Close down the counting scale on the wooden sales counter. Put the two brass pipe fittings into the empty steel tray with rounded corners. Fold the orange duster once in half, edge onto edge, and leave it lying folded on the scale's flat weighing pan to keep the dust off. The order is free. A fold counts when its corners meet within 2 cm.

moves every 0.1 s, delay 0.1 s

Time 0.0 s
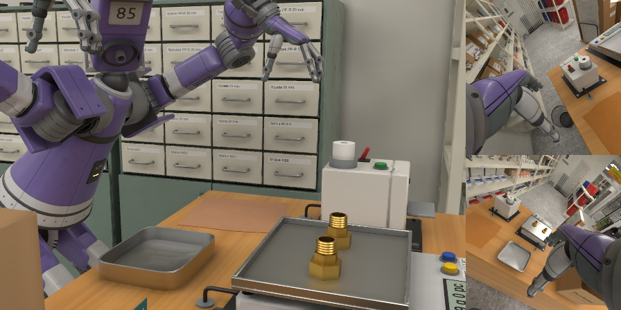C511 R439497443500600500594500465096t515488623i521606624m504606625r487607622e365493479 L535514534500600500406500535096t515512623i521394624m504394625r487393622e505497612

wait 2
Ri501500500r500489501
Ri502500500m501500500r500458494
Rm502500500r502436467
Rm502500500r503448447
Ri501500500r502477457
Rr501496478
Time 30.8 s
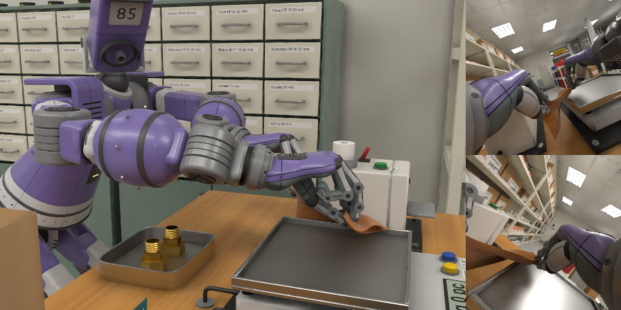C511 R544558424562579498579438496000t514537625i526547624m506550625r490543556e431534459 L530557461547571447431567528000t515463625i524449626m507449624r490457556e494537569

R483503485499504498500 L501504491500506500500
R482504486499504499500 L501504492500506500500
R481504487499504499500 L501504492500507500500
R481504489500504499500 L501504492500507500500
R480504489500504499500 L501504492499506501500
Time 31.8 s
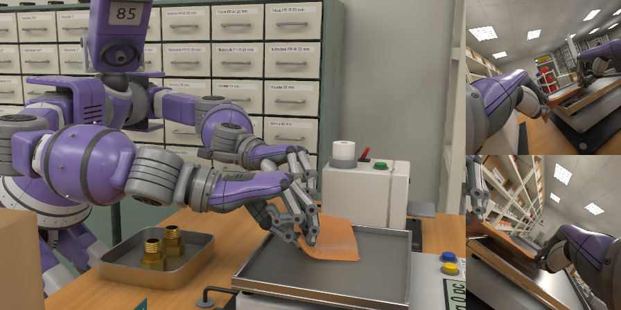C511 R527561412565575488574434486000t515537625i526548625m506550625r490543556e413537455 L531560451536571439439567542000t515463625i524449626m507449624r490457556e491539566

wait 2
L501500501
Lt502485494i498507497m499503498r500501502
Lt500498498i500495500m499493500r500501505
Lt500507500i500487500m499486501r500504507
Lt499510500i499486500m500486501r500503507
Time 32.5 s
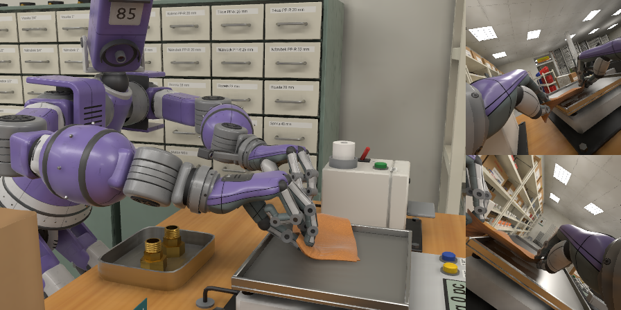C511 R527561412565575489574434486000t515537625i526547625m506550625r490543556e413537455 L531560451536571439439567542000t516462624i525447626m507447624r490458558e490539566

Lt499510501i499488499r500501506
Lt500505500i499496499m500497500
Lt500501500
L499500501t500502500i500498500m500498500
R500500500 L496497507t500504500i500496500m500497500
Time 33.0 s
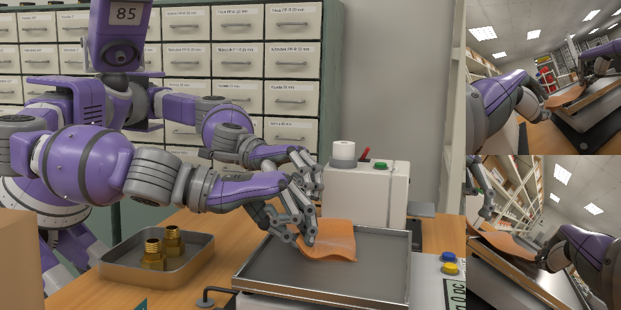C511 R527561412565575488574434486000t514537625i526547625m506550625r490543556e413537455 L531560451536571439439567542023t515472624i523434625m506434625r490460566e491539566

L492492514e516491516
L490486519
R500500499 L488481521
R500501493500501500500 L487477523501500501500
R501501487500502500500 L487474525502499501500t500503500i500497500m500496500
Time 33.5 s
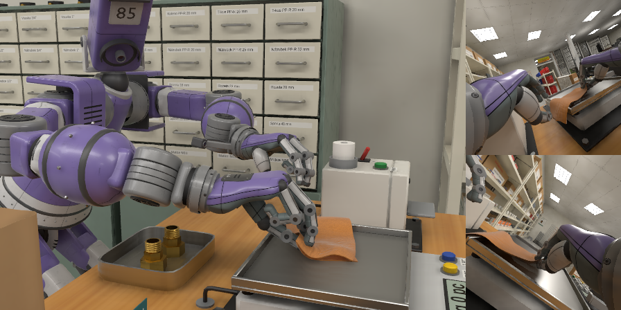C511 R527561412565575489574434486000t514537625i526547625m506550625r490543556e414537455 L527555459536570439439567541030t515476624i523430625m506431625r490460566e498535574

R501501483500503500500 L489474528505497502500t500505500i500495500m500495500e512474521
R500501482500504500500 L490477532507496504500
R498501482500504500500 L490479535510494506500
R496500482499504500500 L491482536511493506500m500499500
R495500483499504500500 L492483535512493506500e502474514
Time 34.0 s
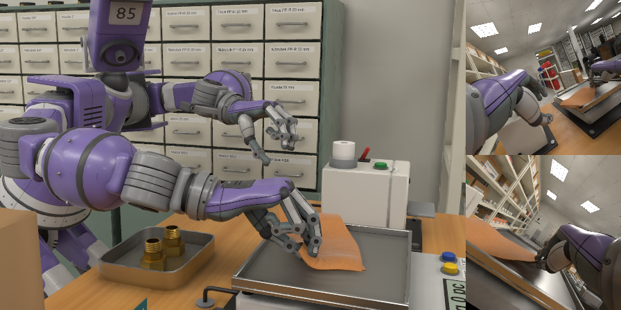C511 R527562403564576485573434482000t514537625i526547624m506550625r490543556e418538456 L521542475535577447433560543039t515480624i523426625m506426625r490460566e505524585

R494500483500505500500 L492484535512493506500e500472513
R493500484500505500500 L492483535512493506500
R494500486500505500500 L493484534512493506500
R496501491 L494487529510493506500
L495490521508495504500
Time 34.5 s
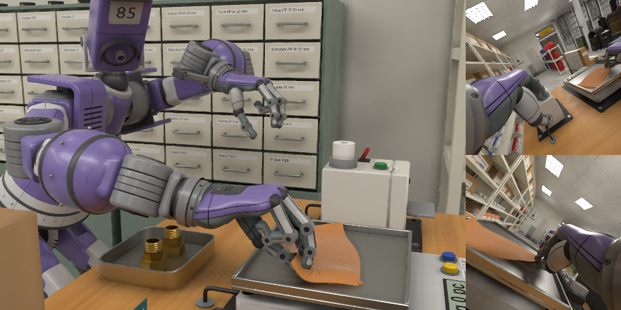C511 R524562395563575480572434477000t514537625i526547624m506550625r490543556e420539456 L517535494532589468422544545040t515481624i523425625m506426625r490460566e505512592

L497494511
L499498504502499501500
hold
hold
R500499500t503523491
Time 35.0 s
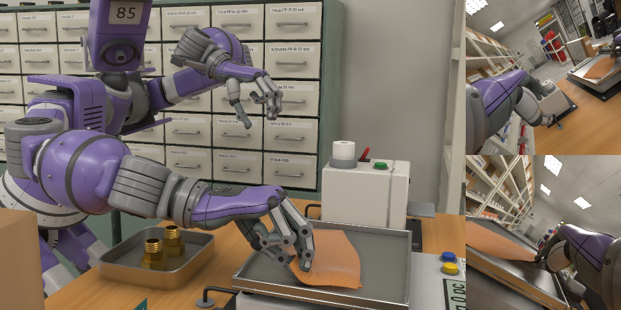C511 R523562394562575479572434476000t514537625i526547624m506550625r490543556e420539456 L516532500530592476418537544040t515481624i523425625m506426625r490460566e505508594

R500498500t502518494i496494498m499493496r500499502
R500498500t501506498i498503500m500503499r500499505
Rt501492500i498516501m501514500r500499507
Rt501490500i499517501m501515500r500500507
Rt501488500i500517500m501513500r500499505
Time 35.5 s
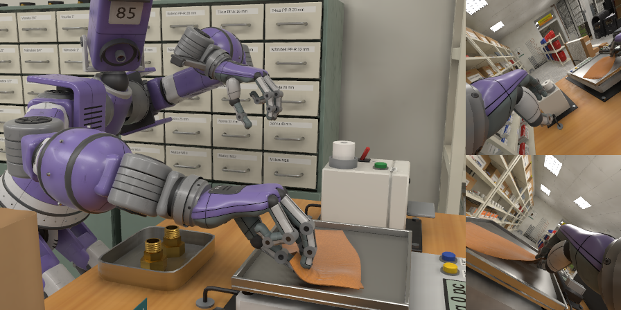C511 R523561394562575479572434476000t514538624i524551625m506555625r490542560e420538456 L516532500530592476418537544040t515481624i523425625m506426625r490460566e505508594

Rt500495500i499507500m500505500r500499504
Rt500499500i500502500m500501500
Rm500499500
R499499500t500498500i500502500m500502500
R494495502t500497500i500503500m500503500
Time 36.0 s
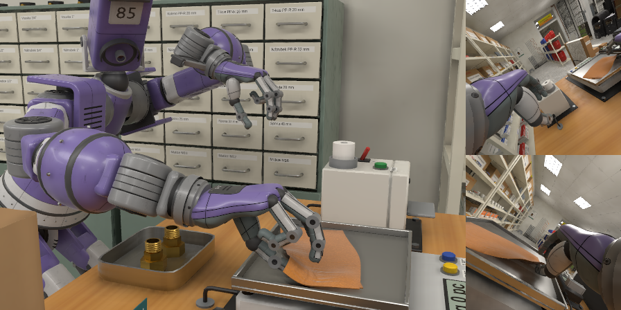C511 R523561394562575479572434476023t515528624i524566626m507566625r490541566e420538456 L516532500530592476418537544040t515481624i523425625m506426625r490460566e505508594

R488489504t500497500
R484483504
R485478504t500498500i500502500m500502500
R485473505501500501500t500493500i500507500m500507500
R484471507501501503500t500492500i500508500m500508500
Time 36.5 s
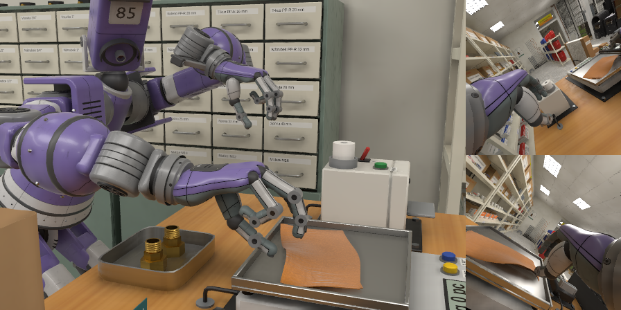C511 R517554396562575479572434476031t515524624i524570626m507570625r490541566e412534455 L516532500530592476418537544040t515481624i523425625m506426625r490460566e505508594

R479471512502503506500
R474473516504504508500
R470475517505506510500
R468476518506507511500
R469475518506507511500
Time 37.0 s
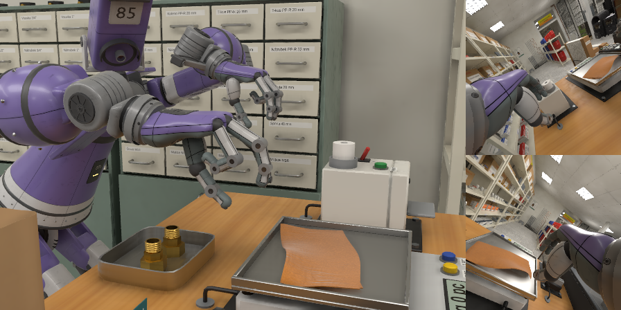C511 R504540403550584480578446468046t515517624i524577626m507577625r490541566e398524455 L516532500530593476418537544040t515481624i523425625m506426625r490460566e505508594

R470476517505506512500
R474479514504505510500
R480484511503504507500
R489491506502503504500
R496496503501501502500
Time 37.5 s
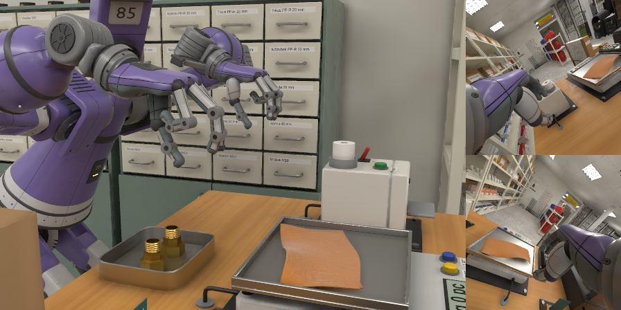C511 R490530411534592482581461456046t515517624i524577626m507577625r490541566e390523456 L516532500530592476418537544040t515481624i523425625m506426625r490460566e505508594

hold
hold
R511506496501501502500t500503500i500498500m500499500
R524512492502502503500t500508500i500492500m500493500e523489499
R537520488503503505500t500513500i500487500m500488500e538483500
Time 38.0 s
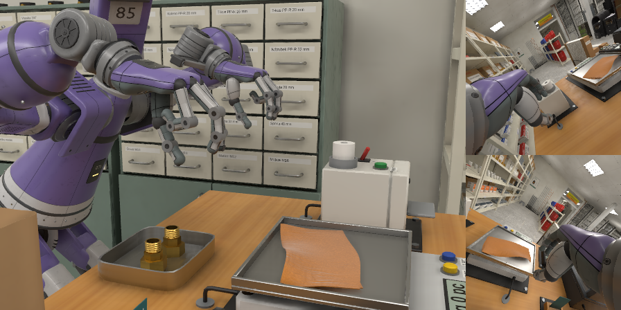C511 R492531410532593483582464455044t515518624i524576626m507577625r490541566e391521456 L515532500530592476418538544040t515481624i523425625m506426625r490460566e505508594

R543524486503503505500t500512500i500487500m500488500
R546525484503504505500t500509500i500494500m500490500
R547526484503505506500t500504500i500495500m500495500
R544527485502504505500t500499500i500498500m500499500
R540528486502503504500t501505498i499495499m499497499r500500499
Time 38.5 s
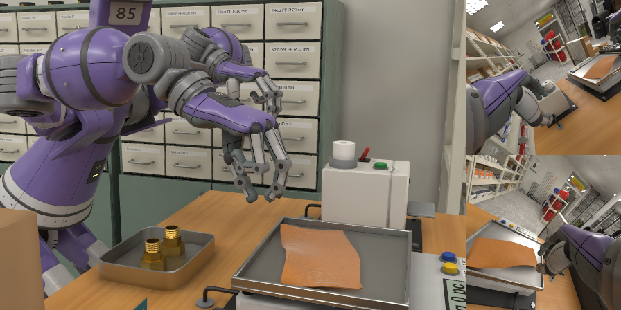C511 R516545402520597488582476447016t515531625i524562626m507562625r490541566e424514460 L516532500530592476418538544040t515481624i523425625m506426625r490460566e505509594

R528529490501503503500t500501500i500499500m500499500r500499500
R516529495t500501500m500499500
R507526496
R503523497
R502519499r500501500
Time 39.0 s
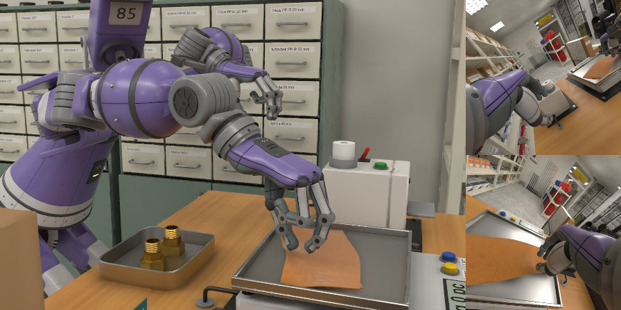C511 R525559399517598488581479445013t515533624i524560626m506561625r490540566e439521464 L516532500530592476418538544040t515481624i523425625m506426625r490460566e505509594

R501515500
R500508499
L500500500
hold
hold
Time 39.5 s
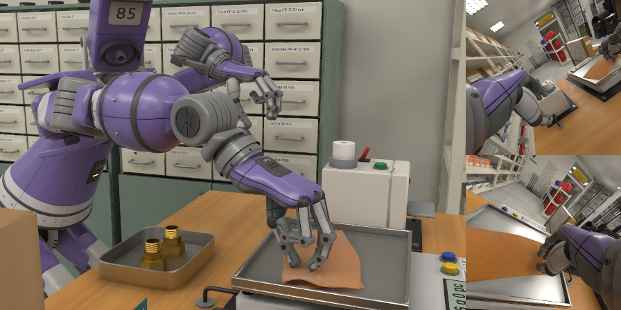C511 R525563399517598488581479445012t515533624i524560626m506561625r490541566e439523464 L516532500530592476418538544040t515481624i523425625m506426625r490460566e505509594

R500490500
R499478500t500496501i500503500m500503501
R496469502t500491500i500509499m500509500
R490467505t500487500i500513500m500513500
R478467508500499499500
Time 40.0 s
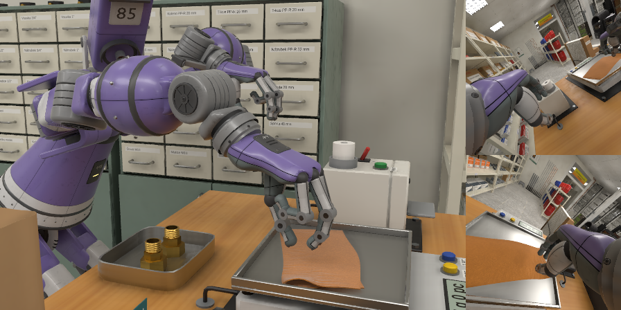C511 R524554400517598488581479445023t515528624i524566625m506566625r490541566e439520464 L516532500530592476418537544040t515481624i523425625m506426625r490460566e505509594

R467471513
R461474516500498499500
R459475518499498499500
R460476517
R461477516500499499500
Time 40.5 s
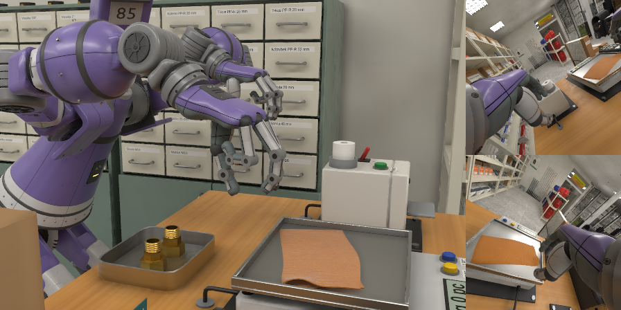C511 R506540407520597487581476447040t515519624i524574626m506574625r490541566e414512458 L516532500530593476418537544040t515481624i523425625m506426625r490460566e505509594

R468481513
R477486509500499500500
R488492505
hold
hold
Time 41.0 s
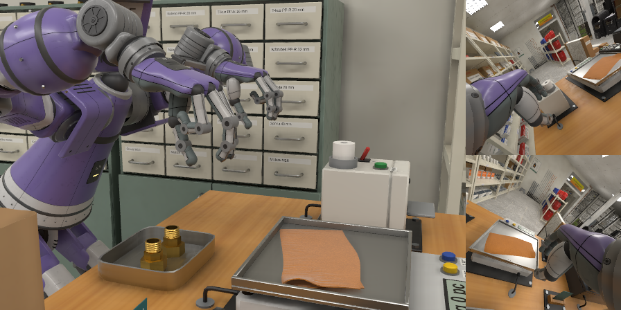C511 R494532412521597487582475448040t515519624i524574626m506574625r490541566e398514457 L516532500530592476418537544040t515481624i523425625m506426625r490460566e505509594

hold
R500500500
hold
hold
hold
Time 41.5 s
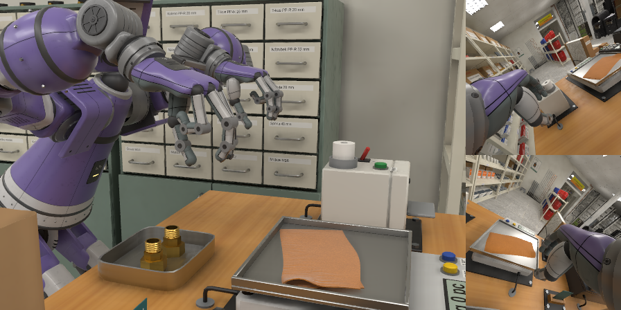C511 R494532412520597487582476448040t515519624i524574626m506574625r490541566e398514457 L516532500530592476418537544040t515481624i523425625m506426625r490460566e505509594

hold
hold
hold
hold
hold
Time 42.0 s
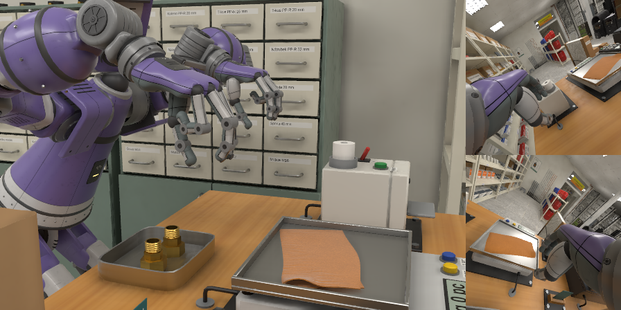C511 R494532412520597487582476448040t515519624i524574626m506574625r490541566e398514457 L516532500530592476418537544040t515481624i523425625m506426625r490460566e505509594

done
